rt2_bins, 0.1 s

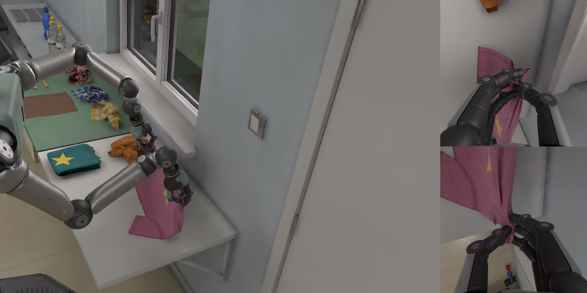R 682 -117 952, 34 7 -94, 91 22 35, 3, tips 0 -13 144, 23 2 145, 0 8 148, -23 -1 146. L 609 246 952, 34 7 -94, 91 22 35, 0, tips 0 7 144, 23 8 140, 0 -11 148, -23 2 144. Base. Camera 321 -1327 2049, 31 77 -55, 95 -29 12

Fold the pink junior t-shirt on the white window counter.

0 128 128 131 130 125 124 255 128 128 128 128 128 128 128 128 128 128 128 128 129 128 131 128 126 126 255 128 128 128 128 128 128 128 128 128 128 128 128 128 128 128
